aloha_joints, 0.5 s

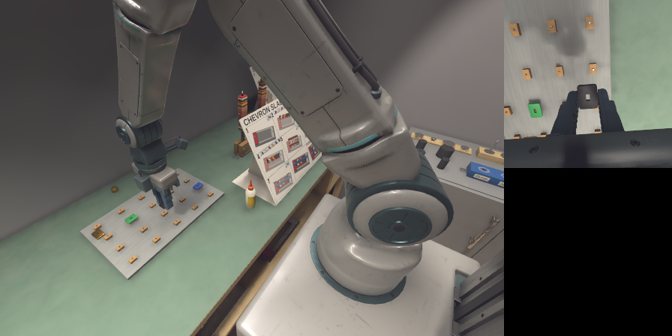R joints -21 38 -11 113 13 30 -91, 517 101 109, 0 0 -100, -100 -4 0, 22. Torso joints 587. Base. Camera 82 300 562, 46 -63 -62, -80 -60 1
[-0.370, 0.661, -0.189, 1.969, 0.223, 0.527, -1.581, 0.20, 0.587, 0.000, 0.000, 0.000]

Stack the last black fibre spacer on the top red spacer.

[-0.139, 0.571, -0.212, 1.921, 0.184, 0.666, -1.780, 0.11, 0.587, 0.000, 0.000, 0.000]
